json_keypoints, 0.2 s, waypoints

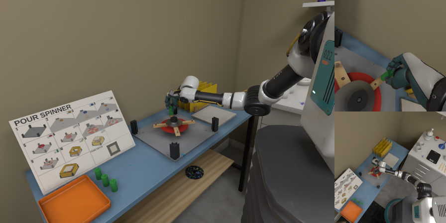R 506 -600 110, 17 -14 -98, 78 -59 22, 17, tips 15 32 124, 23 63 125, 6 64 125, -10 43 56, -22 41 51. Base. Camera 229 357 573, 27 -86 -44, -96 -28 -5
{"arm": {"points": [485.2, -583.3, 226.8, 491.6, -588.9, 105.7, 520.2, -610.3, 113.8], "thumb": [14.7, 31.9, 123.6], "index": [22.9, 62.9, 124.8], "middle": [5.6, 64.2, 124.6], "ring": [-9.9, 43.1, 55.8], "little": [-21.7, 41.3, 50.9]}, "base": [0.0, 0.0, 0.000]}

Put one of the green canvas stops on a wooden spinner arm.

{"arm": {"points": [485.9, -582.8, 221.3, 498.3, -592.9, 101.9, 515.2, -605.6, 106.6], "thumb": [15.5, 50.0, 117.6], "index": [22.5, 54.2, 121.8], "middle": [5.6, 55.1, 121.3], "ring": [-10.0, 43.4, 55.6], "little": [-21.3, 41.3, 51.0]}}
